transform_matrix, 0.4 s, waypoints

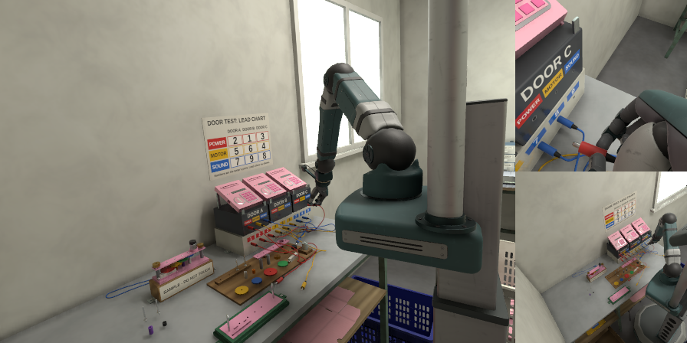R 458 -379 122, 48 28 -83, -12 -92 -37, 0, tips 18 36 106, 19 56 108, 6 46 63. Camera -76 733 527, 58 -79 -18, -81 -57 -10
matrix: 0.870 -0.125 0.477 0.458 -0.282 -0.919 0.275 -0.379 0.404 -0.374 -0.835 0.122; gripper: 0.000; thumb: 0.018 0.036 0.106; index: 0.019 0.056 0.108; middle: 0.006 0.046 0.063

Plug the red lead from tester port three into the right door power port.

matrix: 0.765 -0.206 0.610 0.494 -0.404 -0.891 0.206 -0.389 0.501 -0.404 -0.765 0.107; thumb: 0.020 0.054 0.094; index: 0.023 0.037 0.094; middle: 0.006 0.046 0.062
